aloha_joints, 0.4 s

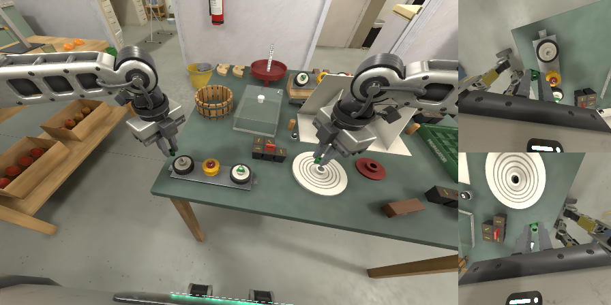R joints 98 53 -103 114 -89 82 -51, 401 -210 171, 0 0 -100, -93 -37 0, 16. L joints 91 50 -95 115 -91 86 -60, 397 187 172, 0 0 -100, 83 -56 0, 15. Torso joints 465. Base. Camera 116 6 513, 64 5 -77, 8 -100 0
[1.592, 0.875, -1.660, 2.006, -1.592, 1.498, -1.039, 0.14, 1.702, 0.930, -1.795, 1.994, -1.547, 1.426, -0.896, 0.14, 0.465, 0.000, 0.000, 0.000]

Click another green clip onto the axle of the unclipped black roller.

[1.538, 0.800, -1.670, 1.803, -1.621, 1.457, -1.069, 0.00, 1.702, 0.930, -1.795, 1.996, -1.547, 1.426, -0.895, 0.00, 0.465, 0.000, 0.000, 0.000]
